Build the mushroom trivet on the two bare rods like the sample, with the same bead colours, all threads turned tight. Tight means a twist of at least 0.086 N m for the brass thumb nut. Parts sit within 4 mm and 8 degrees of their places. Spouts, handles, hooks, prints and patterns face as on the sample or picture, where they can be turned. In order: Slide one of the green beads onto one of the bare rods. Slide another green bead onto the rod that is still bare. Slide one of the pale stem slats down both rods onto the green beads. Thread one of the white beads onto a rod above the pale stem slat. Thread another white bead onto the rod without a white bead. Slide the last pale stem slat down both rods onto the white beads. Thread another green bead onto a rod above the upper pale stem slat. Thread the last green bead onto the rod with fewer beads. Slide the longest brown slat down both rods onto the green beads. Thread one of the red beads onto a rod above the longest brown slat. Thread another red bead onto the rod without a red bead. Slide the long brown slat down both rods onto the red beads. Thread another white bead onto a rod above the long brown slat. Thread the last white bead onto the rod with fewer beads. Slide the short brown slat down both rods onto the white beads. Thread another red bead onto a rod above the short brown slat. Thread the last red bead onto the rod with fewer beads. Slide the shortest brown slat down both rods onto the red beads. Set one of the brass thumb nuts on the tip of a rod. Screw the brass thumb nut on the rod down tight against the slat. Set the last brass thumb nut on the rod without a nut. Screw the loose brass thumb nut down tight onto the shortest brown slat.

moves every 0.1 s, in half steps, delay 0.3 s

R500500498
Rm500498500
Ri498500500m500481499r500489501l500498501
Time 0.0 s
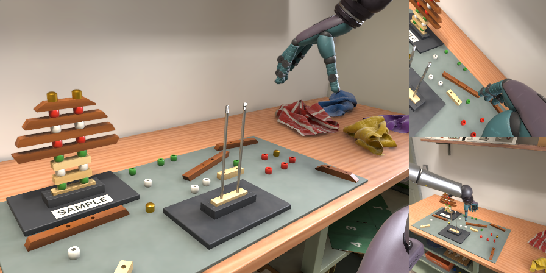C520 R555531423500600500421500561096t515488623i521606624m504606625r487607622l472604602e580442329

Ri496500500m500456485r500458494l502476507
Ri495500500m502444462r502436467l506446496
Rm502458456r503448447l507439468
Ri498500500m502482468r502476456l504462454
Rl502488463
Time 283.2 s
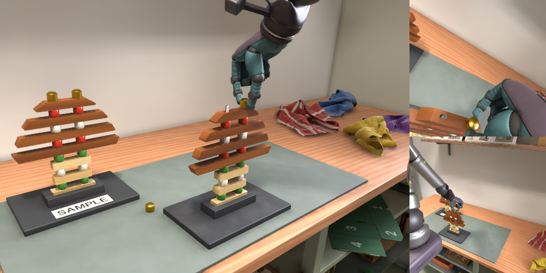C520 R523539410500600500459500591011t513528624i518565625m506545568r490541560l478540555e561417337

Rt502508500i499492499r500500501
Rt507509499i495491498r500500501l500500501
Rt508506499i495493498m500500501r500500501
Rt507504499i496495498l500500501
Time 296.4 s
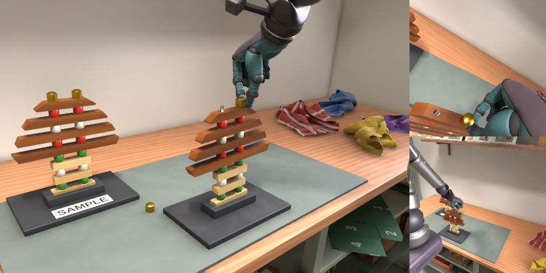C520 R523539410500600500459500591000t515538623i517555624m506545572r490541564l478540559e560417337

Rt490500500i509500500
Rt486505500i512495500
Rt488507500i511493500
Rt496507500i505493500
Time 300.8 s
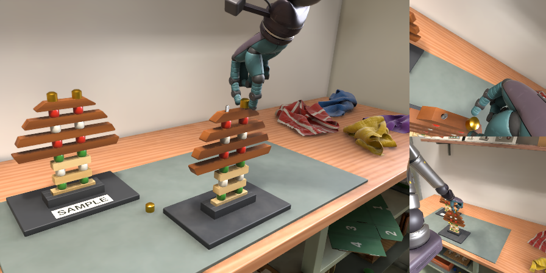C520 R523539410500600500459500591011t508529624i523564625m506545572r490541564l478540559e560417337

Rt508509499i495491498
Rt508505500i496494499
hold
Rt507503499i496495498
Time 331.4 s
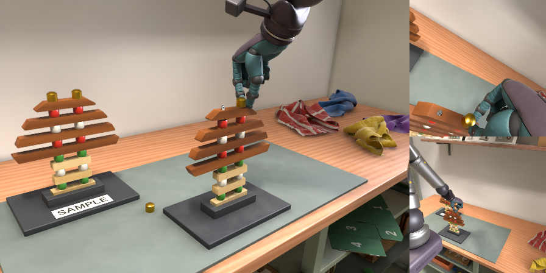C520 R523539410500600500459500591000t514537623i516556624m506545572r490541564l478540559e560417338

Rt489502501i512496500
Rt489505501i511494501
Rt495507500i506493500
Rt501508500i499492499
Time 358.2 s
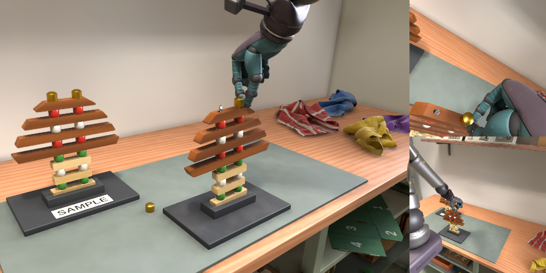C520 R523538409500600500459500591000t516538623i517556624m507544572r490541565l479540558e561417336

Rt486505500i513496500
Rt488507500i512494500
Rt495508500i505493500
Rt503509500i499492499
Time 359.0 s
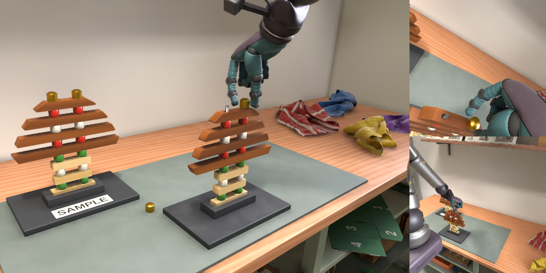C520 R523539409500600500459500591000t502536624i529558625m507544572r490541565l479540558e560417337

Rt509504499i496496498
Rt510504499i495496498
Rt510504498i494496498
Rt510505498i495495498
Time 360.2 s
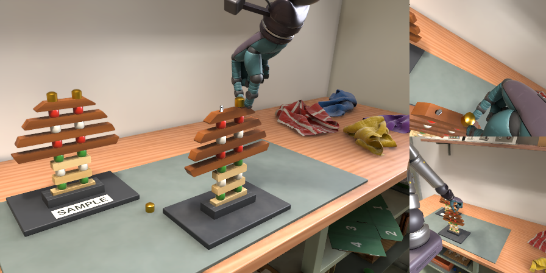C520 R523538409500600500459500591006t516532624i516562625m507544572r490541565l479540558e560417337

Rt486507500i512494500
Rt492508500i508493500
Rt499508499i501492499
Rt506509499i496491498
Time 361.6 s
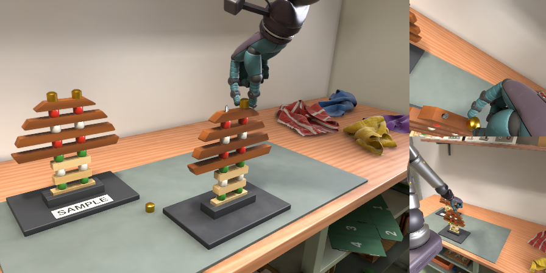C520 R523538409500600500459500591000t506536624i524558625m507544572r490541565l479540558e560417337

Rt502496500i500503500
Rt500494500i501506500
Rt499494500i502506500
Rt497497500i504503500
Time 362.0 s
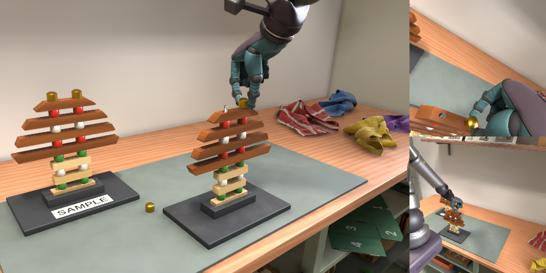C520 R523538409500600500459500591001t508535624i521559625m507544572r490541565l479540558e560417337

Rt494501500i506498500
Rt493504500i507495500
Rt495506500i505495500
Rt500507500i501494500
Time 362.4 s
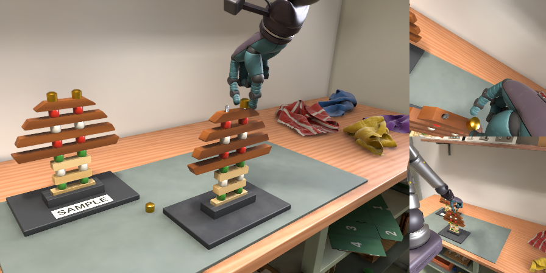C520 R523539409500600500459500591009t508530624i523565625m507544572r490541565l479540558e560417337

Rt504508500i496493499
Rt507509499i494491498
Rt508505499i496494498
hold
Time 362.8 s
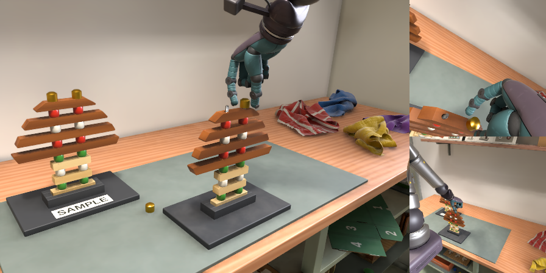C520 R523539409500600500459500591001t501535624i530559625m507544572r490541565l479540558e560417337

Rt507503500
Ri497496499
hold
Ri497496498
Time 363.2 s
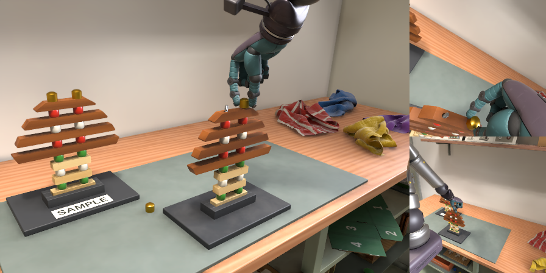C520 R523539409500600500459500591000t504538624i527556625m507544572r490541565l479540558e560417337

Rt507504499
Ri497496498
Rt508504499
Rt501499500i500502500
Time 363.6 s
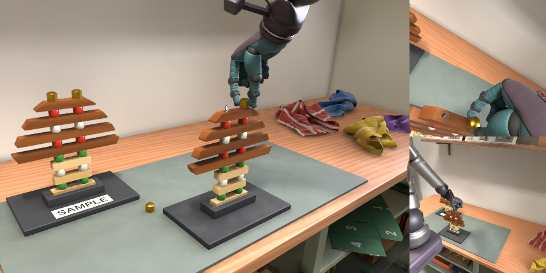C520 R523539409500600500459500591000t504537624i525557625m507544572r490541565l479540558e560417337

Rt498497500i503503500
Rt496496500i504504500
Rt497497500
Rt497499500i503500500
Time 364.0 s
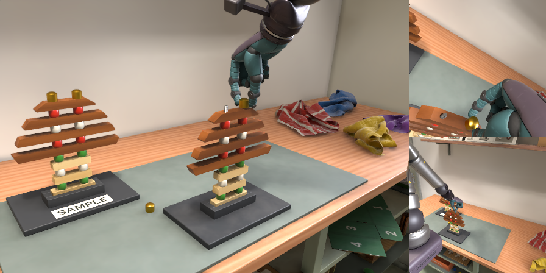C520 R523538409500600500459500591001t506536624i524559625m507544572r490541565l479540558e560417337

Rt498502500i503498500
Rt498502500
Rt500504500i500497500
Rt504506500i497495499
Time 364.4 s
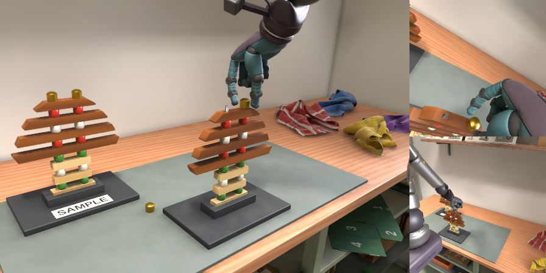C520 R523539409500600500459500591005t502533624i529561625m507544572r490541565l479540558e560417337

Rt507508499i495492498
Rt508508499i495492498
Rt507504500i496495499
hold
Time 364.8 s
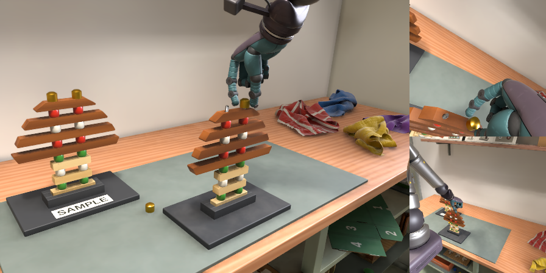C520 R523539409500600500459500591000t502538624i528557625m507544572r490541565l479540558e560417337

hold
hold
Ri498496498
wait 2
Rt507504499
hold
Rt504503500i499496499
Rt500499501i502501500
Rt497496500i504504500
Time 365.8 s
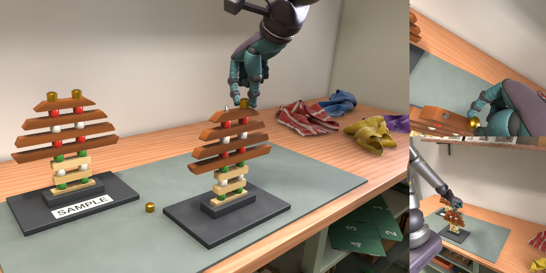C520 R523539409500600500459500591000t504538624i525557625m507544572r490541565l479540558e560417337

Rt499495500i502505500
Rt504493500i497506500
Rt509493500i491506500
Rt511495500i489505500
Rt499501500i501499500
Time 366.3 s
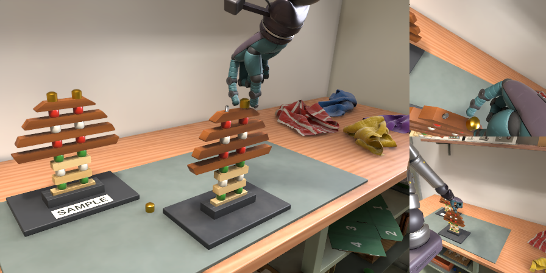C520 R523539409500600500459500591002t502534624i528560625m507544572r490541565l479540558e560417337

Rt502500500i498500500m500500501r500500501
Rt504499500i497501500m500500502r500499501l500499501
hold
hold
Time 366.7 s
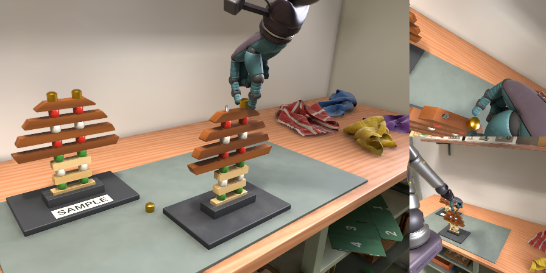C520 R523539409500600500459500591011t511528624i519566625m507544572r490541565l479540558e560417337

Ri498500500
R504496499
hold
hold
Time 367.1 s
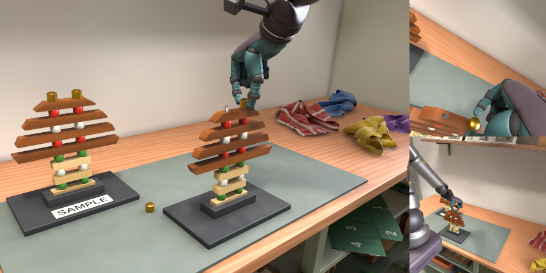C520 R523539409500600500459500591013t515528624i516567625m507544574r490540566l478539559e560417337

hold
hold
Rt500504500i500496500
hold
Rt500504500i500496500
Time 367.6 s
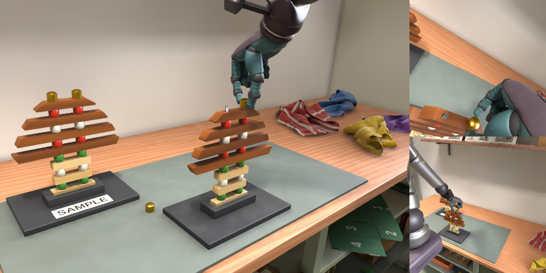C520 R523538409500600500459500591013t515527624i515566625m507544574r490540566l478539559e561417336

Rt500504500i500496500
Rt500499500i501495500
Rt500502499i500497499
Rt501507498i501494498m500500498r500500499l501500499
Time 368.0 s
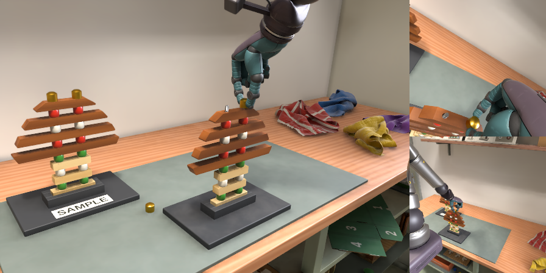C520 R523538409500600500459500591008t515531624i515563625m507544574r490540566l478539559e561417336

R502500500t501513497i501491497m500500497r500500497l501500497
Rt501512497
Ri502490497m500500497r500500497
Ri502489497m500500497r500500497l501501498
Rm500500497l501501498
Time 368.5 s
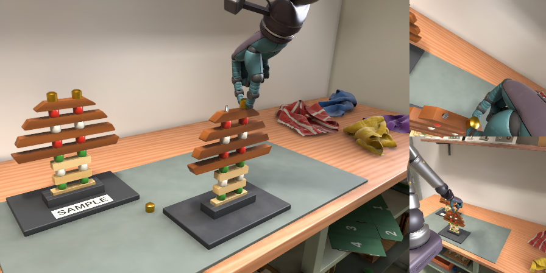C520 R523538409500600500459500591005t515532624i515561625m507544572r490540564l479539557e561417336

Rm500500497r500500497l500500498
Rt502511497m500500497r500500497l500500498
hold
Rm500500497r499501498l500501498
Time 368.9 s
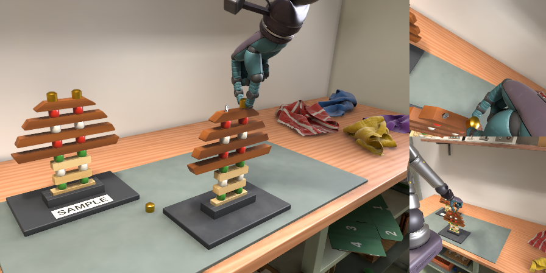C520 R523538409500600500459500591005t515532624i516561625m507544569r491540561l480540555e561417336

hold
Rm500500497r499501498
hold
Rm500501498r500501499l500501499
hold
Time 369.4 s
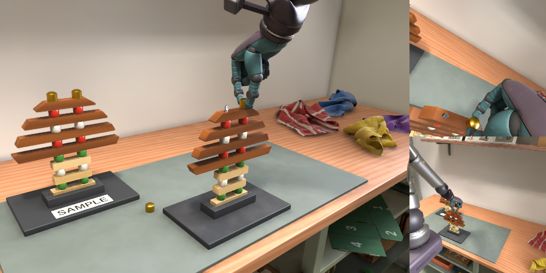C520 R523538409500600500459500591005t515532624i516561625m507544565r490541558l479540552e561417336

hold
Rr500502499
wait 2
Rt501506498i501494498m500500501r500499501l500500501
Rt500496500i500504500m500500502r500498502l500499502
Rt498495500i501505500m500500503r500498503
Rt494497500i506503500r500499503l501499502
Rt489502500i510498500m500500502l501500502
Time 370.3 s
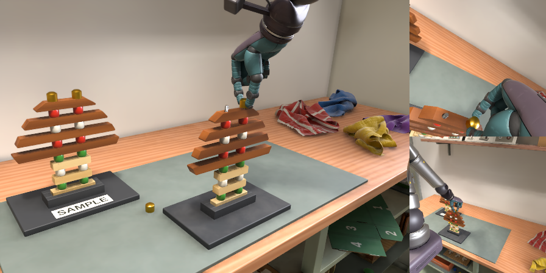C520 R523538409500600500459500591006t515532624i516561625m507545563r490542556l478541551e561417336

Rt488506500i512494500m500499502r500500502
Rt492508500i508493500
Rt499509500i501492499m500500502r500500501l500500501
Rt507511499i495489497r500500501
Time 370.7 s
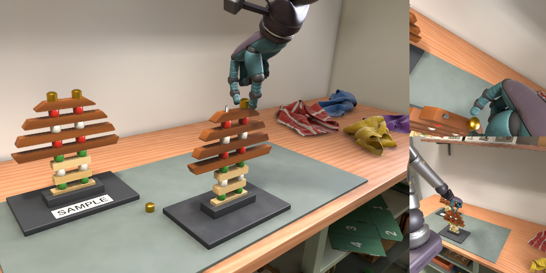C520 R523538409500600500459500591010t507529624i524563626m507545566r490541560l479540554e561417336

Rt510512498i493488496
Rt511506499i495492497r500500501
Rl501500501
Rt511506499i496492497m500500501
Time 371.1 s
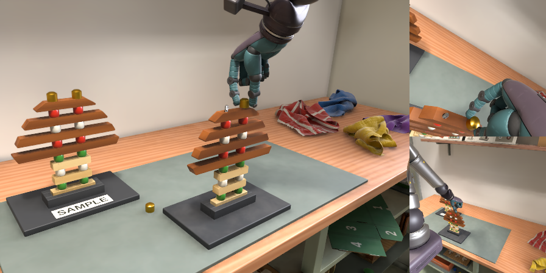C520 R523538409500600500459500591000t503538624i527555625m507545568r490541561l478540555e561417336

Rt511507498i495492497
Rt513508497i495492496
Ri495492496
Rt514510497i496491496
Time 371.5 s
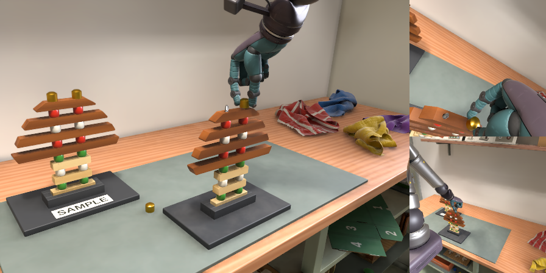C520 R523538409500600500459500591000t504537624i525556625m507545568r490541562l479540556e561417336

Ri496491497
hold
Rt504497500i498504500
Rt500489501i498512502
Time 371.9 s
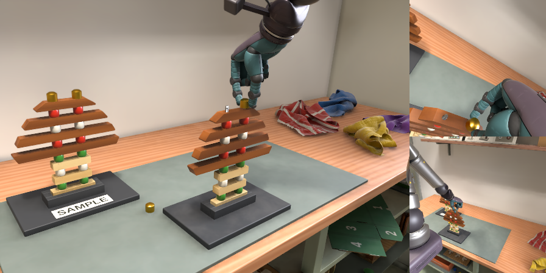C520 R523538409500600500459500591002t510534624i518558625m507545569r490541562l479540556e561417337

Rt500488501i499513502r500500501
Rt496493501i503506501
Rt491499500i509500500
Rt486505500i512495500
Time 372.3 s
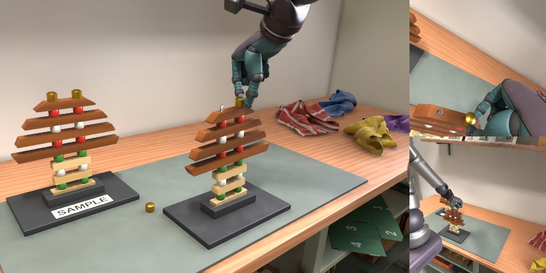C520 R523538409500600500459500591006t516532624i515562625m507545569r490541562l479540556e561417336

Rt488507500i511494500
Rt495508500i504493499
Rt504510499i497490498
Rt510512499i494487497
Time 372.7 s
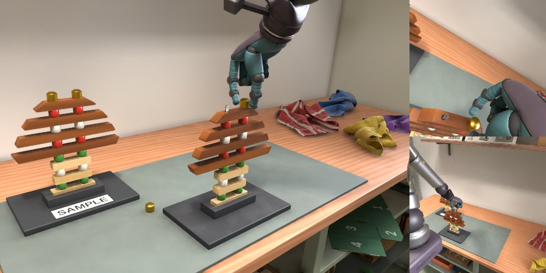C520 R523538409500600500459500591008t505530624i526562626m507545569r490541563l479540556e561417336

Rt511508500i495491498
Rt510507499
Rt510507498i495493496
Rt510508497
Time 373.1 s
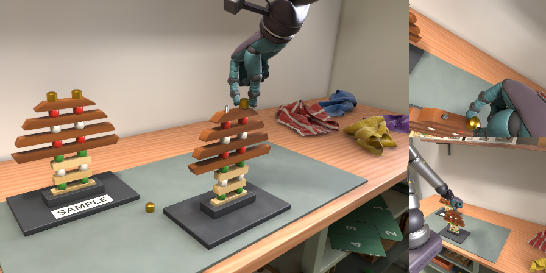C520 R523538409500600500459500591000t504537624i527555625m507545569r490541563l479540556e561417336

Rt511508497i495492496
Rt512509497i495492496
Rt513510497
Rt514511497i496491497
Ri498491497
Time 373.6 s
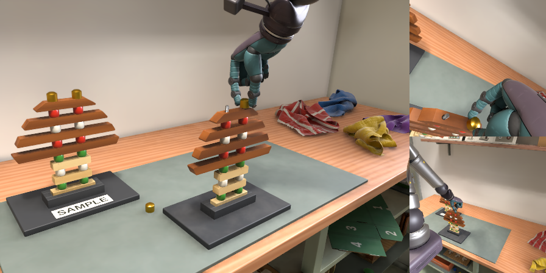C520 R523538409500600500459500591000t505536624i523556625m507545569r490541563l479540556e561417336

Rt504509497
Rt501499500i499502500
Rt501490502i499510502
Rt501487502i498513502
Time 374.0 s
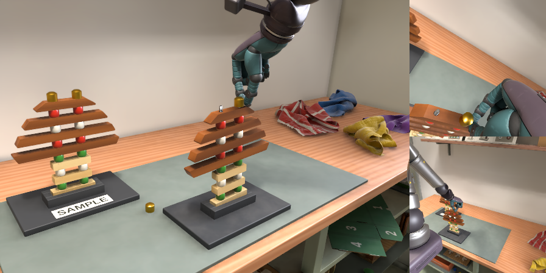C520 R523538409500600500459500591000t515540622i517552623m507545569r490541563l479540556e561417336

hold
Rt499494500
Ri501502500
hold
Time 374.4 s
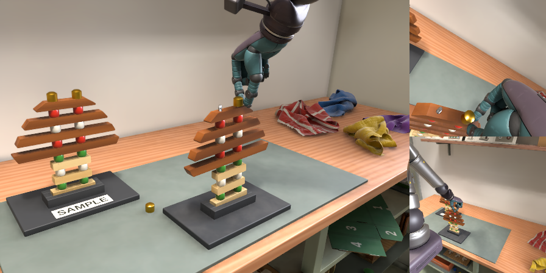C520 R523538409500600500459500591004t516533624i516560625m507545569r490541563l479540556e561417336

Ri499500500
Ri499500500m499499504r500500502l500499501
Rl500499503
Rt500497500i500503500m499499504l500499503
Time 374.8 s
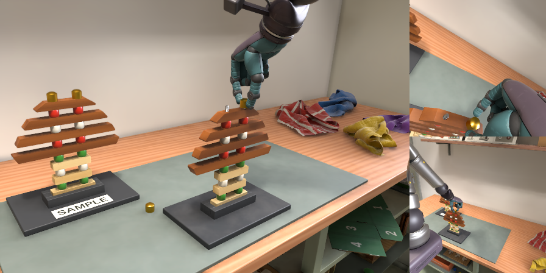C520 R523538409500600500459500591013t515527624i516565625m507545569r490541563l479540556e560417336

Rm500500502r500500502
R504496501r500499501
Rm500500501r500499501
R502494498
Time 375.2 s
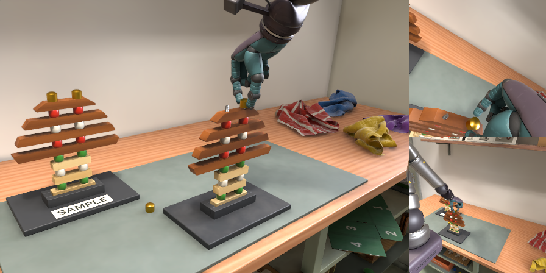C520 R523538409500600500459500591014t515526624i515567625m506544573r490541565l479539559e561417336

R500494498t500500501
R500490498
R495480495
R487468492
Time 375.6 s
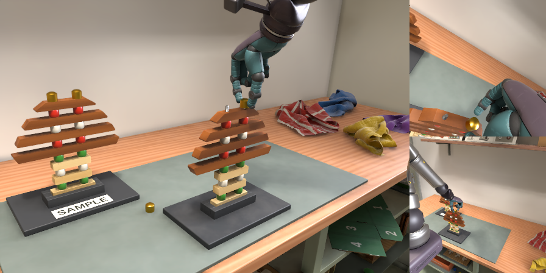C520 R523538409500600500459500591016t515525624i515568625m506544574r490540566l479539559e561417336

R474460489
R461458491
R444472496500504500500
R429494501500508500500
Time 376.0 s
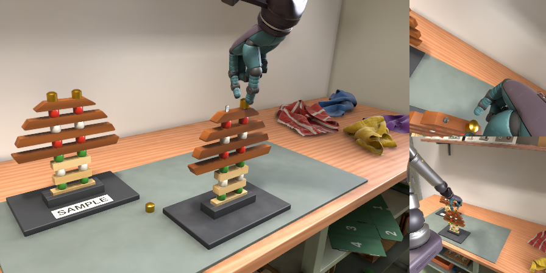C520 R521535408500600500459500591016t515525625i515568625m506544574r490540566l479539559e562416334

R413526506500512500500
R405556509500514500500
R407584509500516502500
R412600504500518502500
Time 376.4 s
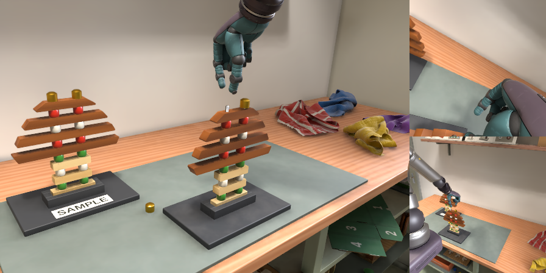C520 R512531407500600500461500592016t515525625i515568625m506544574r490540566l479539559e561417330

R423612498500518502500
R432620491500518502500
R441624489500518500500
R448628486500518500500
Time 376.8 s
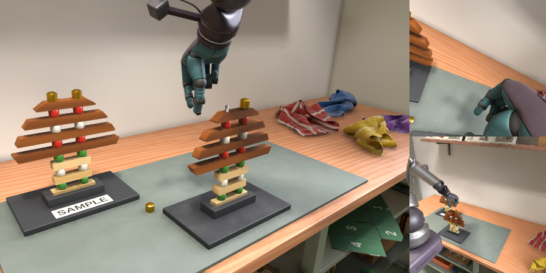C520 R497544409500600500469500595016t515525625i515568625m506544574r490540566l479539559e543429328

R450628484502516500500
R455630481502514502500
R463618481
R473600483
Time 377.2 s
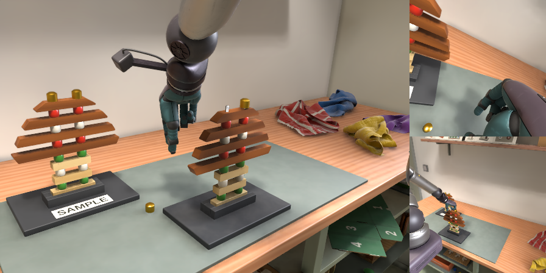C520 R487563407501600500479501598016t515525625i515568625m506544574r490540566l479539559e527448325

R484568489
R493538493
hold
hold
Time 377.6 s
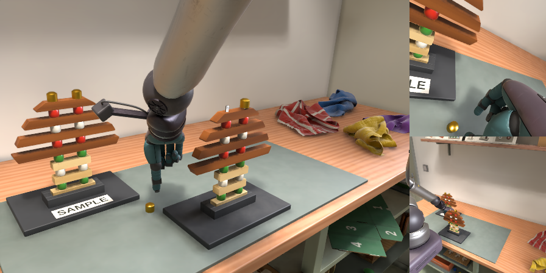C520 R480582404500600500484500599016t515525625i515568625m506544574r490540566l479539559e519467322

hold
R498510502498500500500
R493524503498502498500
R491536502
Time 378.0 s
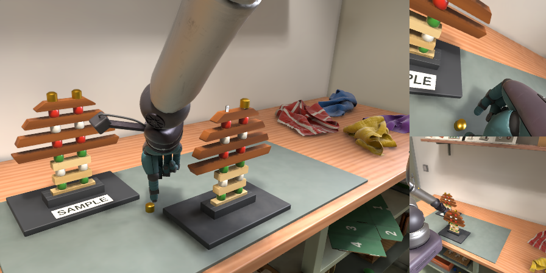C520 R480585404499600500484500599016t515525625i515568625m506544574r490540566l479539559e517472321

R494540499
R496534499
R500526498
hold
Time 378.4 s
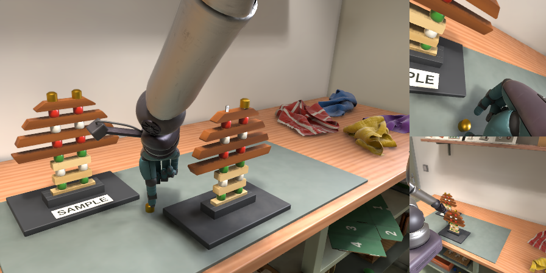C520 R478589404500600499485501599016t515525625i515568625m506544574r490540566l479539559e516475322

hold
hold
R502500500
hold
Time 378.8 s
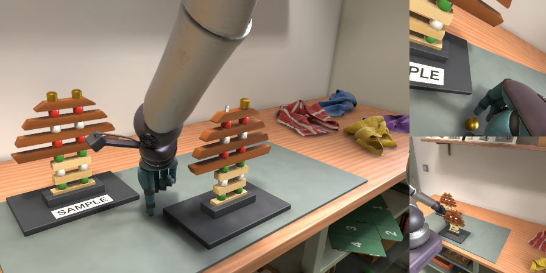C520 R478593404501600500485501599016t515525625i515568625m506544574r490540566l479539559e515479322

hold
Rt500506500i500496500
hold
Rt500506500i500495500
Rt500506500i500495500
Rt500506500i500495500
